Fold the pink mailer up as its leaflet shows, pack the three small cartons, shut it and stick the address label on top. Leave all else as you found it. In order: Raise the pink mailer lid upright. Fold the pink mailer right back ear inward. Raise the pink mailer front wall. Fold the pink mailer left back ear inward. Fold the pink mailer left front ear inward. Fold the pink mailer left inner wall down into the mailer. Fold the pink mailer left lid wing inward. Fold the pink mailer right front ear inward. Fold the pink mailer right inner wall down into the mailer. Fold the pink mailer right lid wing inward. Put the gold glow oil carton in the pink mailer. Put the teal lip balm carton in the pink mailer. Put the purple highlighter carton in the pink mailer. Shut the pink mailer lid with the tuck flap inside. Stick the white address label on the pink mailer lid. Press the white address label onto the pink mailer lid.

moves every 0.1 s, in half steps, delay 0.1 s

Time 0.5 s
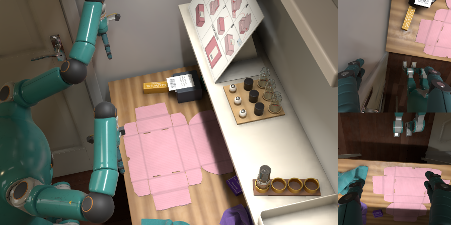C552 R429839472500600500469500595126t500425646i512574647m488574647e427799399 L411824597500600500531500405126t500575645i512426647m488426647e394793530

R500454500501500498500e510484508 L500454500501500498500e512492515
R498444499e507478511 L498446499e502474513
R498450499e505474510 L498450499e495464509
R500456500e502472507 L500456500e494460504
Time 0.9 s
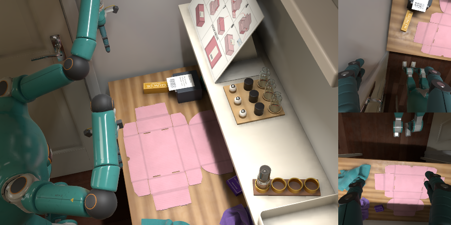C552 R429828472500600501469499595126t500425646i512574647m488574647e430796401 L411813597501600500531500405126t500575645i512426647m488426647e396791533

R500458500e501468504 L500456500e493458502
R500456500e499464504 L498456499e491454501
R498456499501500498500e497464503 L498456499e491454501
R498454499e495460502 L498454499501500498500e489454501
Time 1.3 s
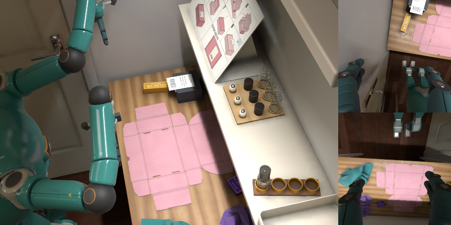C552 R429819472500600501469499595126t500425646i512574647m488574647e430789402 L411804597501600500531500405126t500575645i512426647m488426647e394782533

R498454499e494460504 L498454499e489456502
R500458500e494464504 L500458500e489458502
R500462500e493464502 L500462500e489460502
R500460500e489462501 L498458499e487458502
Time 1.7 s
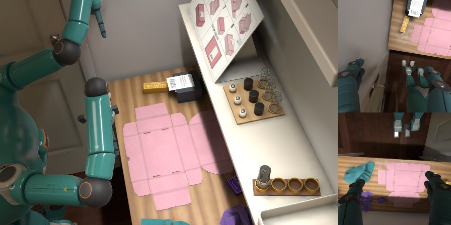C552 R428809472501600501469500595126t500425646i512574647m488574647e428781402 L411794597502600500531500405126t500575645i512426647m488426647e392772534

R498462499501500498500e489464501 L498462499e487462502
R498460499e487462502 L498460499e484460503
R500458500e482460502 L500458500501500498500e480456504
R500460500e482462504 L500460500e477456507
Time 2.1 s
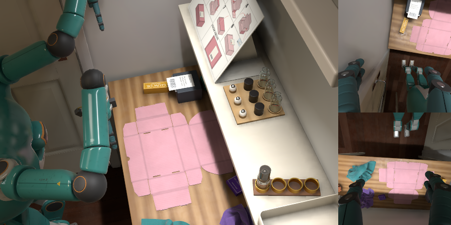C552 R428800472502600501469499595126t500425646i512574647m488574647e426773403 L410785597502600500531500405126t500575645i512426647m488426647e389763534

R500466500e480466504 L502466501500500500500e473460510
R504476501499500502500e477472505 L506478502499500502500e471466511
R506490502499500504500e483488507 L507494504499500504500e476480513
R506504502499500504500e497506509 L508506503
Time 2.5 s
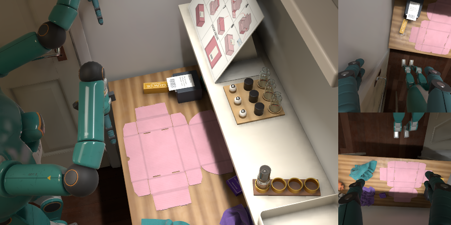C552 R428793472501600501469499595126t500425646i512574647m488574647e421766403 L411778597502600500531500405126t500575645i512426647m488426647e383755536

Re506516506 L506514502499500502500
R503502499
L498488499
hold
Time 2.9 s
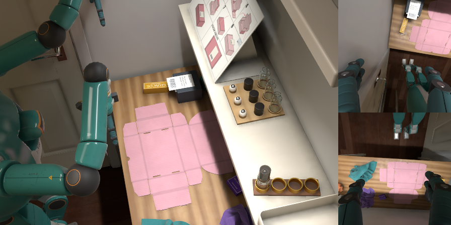C552 R430795472499600500469499595126t500425646i512574647m488574647e421768404 L412781597500600500531500405126t500575645i512426647m488426647e383755537

hold
B501497501
B504492503
B507486505
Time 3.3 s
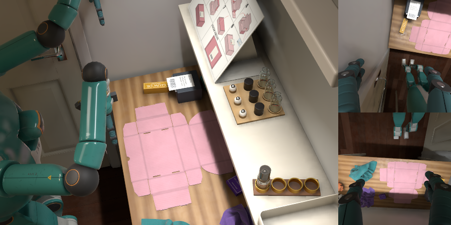C552 R429795472499600500468500595126t500425646i512574647m488574647e422767404 L412780597500600500531499405126t500575645i512426647m488426647e382755537

B510480507
B513474508
B515470510
B516467511
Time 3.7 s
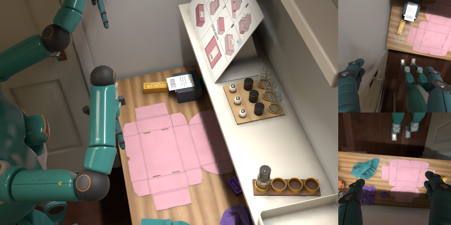C552 R437795467500600500466500594126t500425646i512574647m488574647e429767400 L416780592500600500533499406126t500575645i512426647m488426647e388755532

B517465512
R500498500 B517465512
B517465512
B517466511
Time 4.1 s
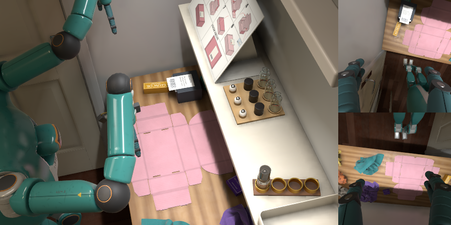C552 R449795459499600500463499593126t500425646i512574647m488574647e443767392 L424780583500600500536500407126t500575645i512426647m488426647e397755523

B516469510
B513473509
B511478508
B508484506
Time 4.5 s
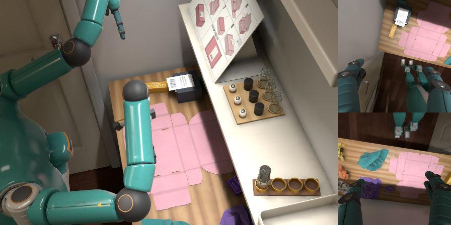C552 R460795453499600500460499592126t500425646i512574647m488574647e456767385 L431780576500600500539500408126t500575645i512426647m488426647e406755514

B505489504
hold
hold
hold
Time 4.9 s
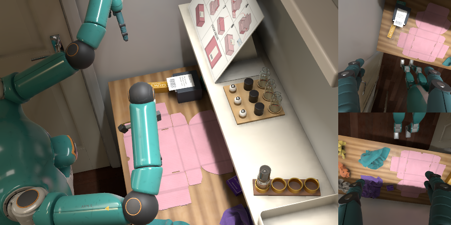C552 R463795451499600501459499591126t500425646i512574647m488574647e462767383 L433780573500600500540500408126t500575645i512426647m488426647e410755511

hold
hold
hold
L500500500
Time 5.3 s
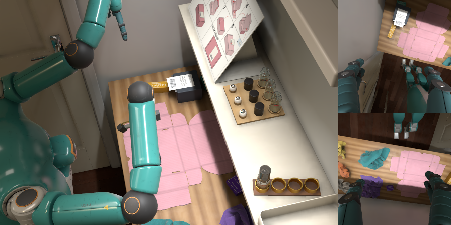C552 R463795451499600500459499591126t500425646i512574647m488574647e461767383 L433780574500600500540500408126t500575645i512426647m488426647e409755511

L501504503
L504512506504502501500e508518501
L510522508508506501500e515534499
L513532511510510501500e518548498
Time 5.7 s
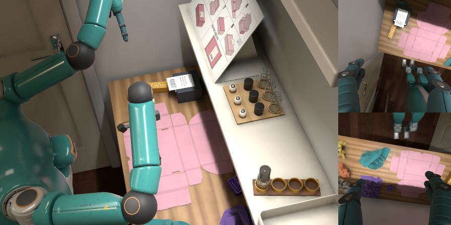C552 R462795451499600500459499591126t500425646i512574647m488574647e461767383 L433782575500600502539502408126t500575645i512426647m488426647e410756512

L517540512512512502500e520558498
L521550512516518503500e522574497
L528556510518522504500e521586495
L534560505520528505500e518594491
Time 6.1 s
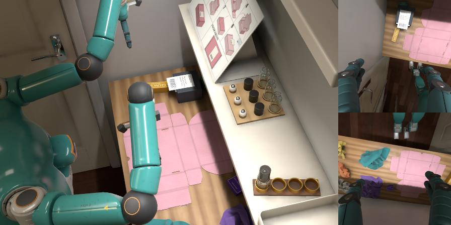C552 R462795451499600500459499591126t500425646i512574647m488574647e461767383 L437791577499599512528512405126t500575645i512426647m488426647e414769511

L539570498520534505500e515604488
L544574488521540505500e507610486
L550576477521546507500e498612480
L552580465518550508500e491610478
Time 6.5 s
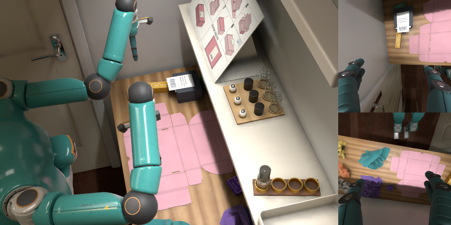C552 R463794451500600500459499591126t500425646i512574647m488574647e462767383 L446806577500596527502527404126t500575645i512426647m488426647e417791509

L553588451514554509500e483610475
L552586440513556506500e476602471
L548584430510558508500e471594469
L541582423506556506500e469584468
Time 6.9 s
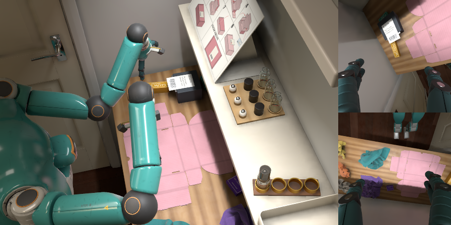C552 R463794451500600500459499591126t500425646i512574647m488574647e461767383 L458824566508593536462536415126t500575645i512426647m488426647e414814503

L536576421502552505500e468572470
L529568423501546504500e469560472
L520556431499538504500e472546476
L515546439497532503500e477536480
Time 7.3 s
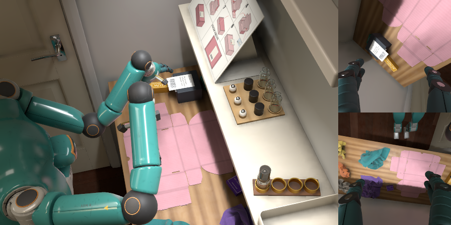C552 R463794451500600500459499591126t500425646i512574647m488574647e461767383 L465840549517592534433536435126t500575645i512426647m488426647e407830496

L509530456497522501500e484524486
L505518474499512502500
L501506490500506500500
hold
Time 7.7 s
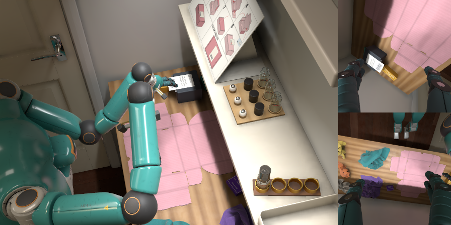C552 R463794451500600500459499591126t500425646i512574647m488574647e461767383 L467845541520593531424535446126t500575645i512426647m488426647e403835493

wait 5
L499500502
hold
hold
hold
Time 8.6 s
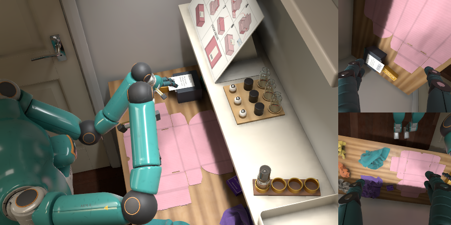C552 R463794451500600500459499591126t500425646i512574647m488574647e461767383 L467845541521593530424535446126t500575645i512426647m488426647e403836493

L499498502
L500494506503502499500
L502488518506508494500e495510520
L502480530514516490500e490522535
L502472539521522488500e484528547
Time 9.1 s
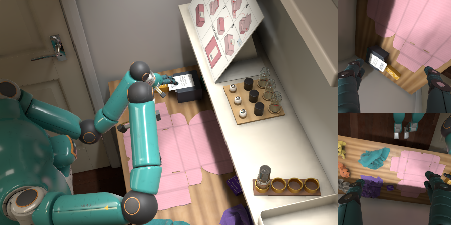C552 R463794451500600501459499591126t500425646i512574647m488574647e461767383 L467843544525591533423539450126t500575645i512426647m488426647e403836494

L501464540527530488500e479532556
L501458534534540488500e471538566
L500466519539550492500e460544573
L498474499546558497500e448546577
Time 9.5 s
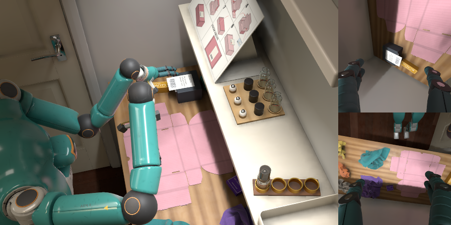C552 R463795451499600500459499591126t500425646i512574647m488574647e461767383 L468835551542580543418553481126t500575645i512426647m488426647e398843506

L494486475548566502500e438542580
L485510451547570510500e430540580
L475534430545574518500e425536578
L465556416541576523500e421530570
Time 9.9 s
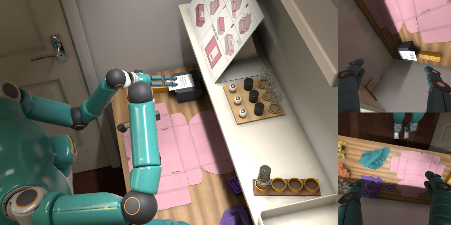C552 R462794451500600501459499591126t500425646i512574647m488574647e461767383 L466834544561566544421547540126t500575645i512426647m488426647e385853523

L454574408537576528500e421524564
L441584408531572528500e424518556
L434584416522564527500e431512548
L433574430514552526500e443506537
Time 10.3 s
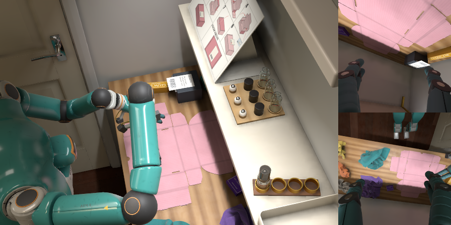C552 R463795451499600500460499591126t500425646i512574647m488574647e461767383 L455850524568569526450517585126t500575645i512426647m488426647e368858537

L442558446509540522500e457502527
L459538465506526515500e473500518
L481518483502514507500
L495506496
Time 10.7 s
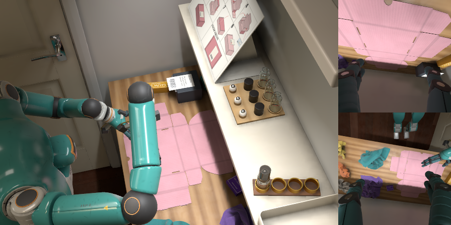C552 R462794451500600500459499591126t500425646i512574647m488574647e461767383 L444861514563576514473505596126t500575645i512426647m488426647e358859543

hold
hold
hold
R500502500
R501506503502500501500
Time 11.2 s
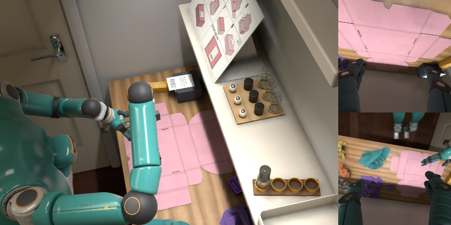C552 R463794451500600500459499591126t500425646i512574647m488574647e461767383 L444862514563577513474505596126t500575645i512426647m488426647e358859543

R506516508504502501500
R510528514508506501500
R512540519513508500500e507538492
R513550524516508501500e510550489
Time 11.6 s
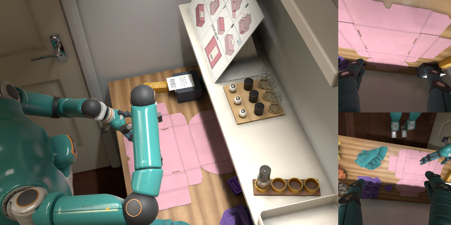C552 R464799454499600505462495592126t500425646i512574647m488574647e462769382 L444861514563577513474505596126t500575645i512426647m488426647e358859543

R514560528520510503500e509556486
R517568531524512504500e507564481
R516568533528514503500e501570477
R517574531528516503500e498576474
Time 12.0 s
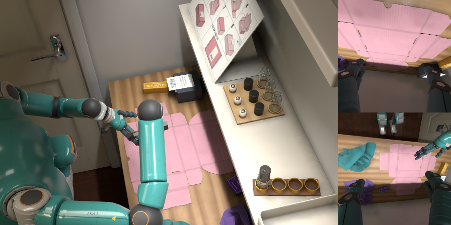C552 R467812460498598521470480593126t500425646i512574647m488574647e464781380 L444861514563576513474505596126t500575645i512426647m488426647e358859543

R515576531530518504500e495582471
R514572528532520505500e488584466
R514570526534520505500e481584462
R512564521535520504500e476582460
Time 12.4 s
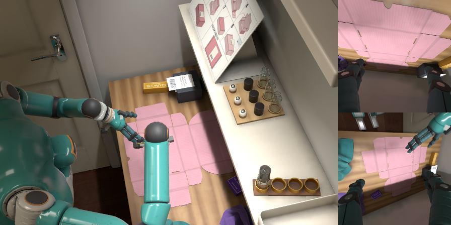C552 R470827467498590543484458589126t500425646i512574647m488574647e463798374 L444861514563577513474505596126t500575645i512426647m488426647e358859543

R510560514533522503500e470580458
R510552508533522503500e464576456
R509542503532520500500e460568457
R507540498529518502500e459564458
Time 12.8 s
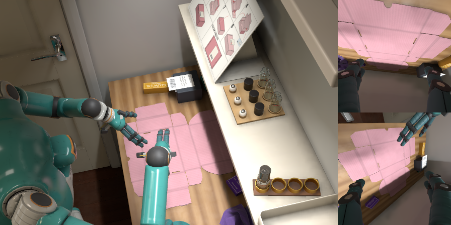C552 R473839471505577563499437577126t500425646i512574647m488574647e457815365 L444861514563576513474505596126t500575645i512426647m488426647e358859543

R504530495527518501500e459554460
R503526491525516500500e459548465
R503518491522514499500
R501516490517512500500
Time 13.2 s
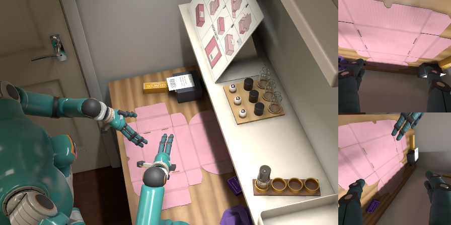C552 R474845469513564576509423563126t500425646i512574647m488574647e448827357 L444861514563577513474505596126t500575645i512426647m488426647e358859543

R501510490513510498500
R501508492511508499500
R499504496
hold
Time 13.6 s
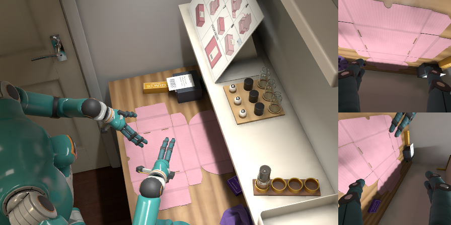C552 R475847468519556580513417555126t500425646i512574647m488574647e442832352 L444861514563577513474505596126t500575645i512426647m488426647e358859543

R501500498500500500500
hold
hold
R505502504t500501500i500499500m500499500 L507502498
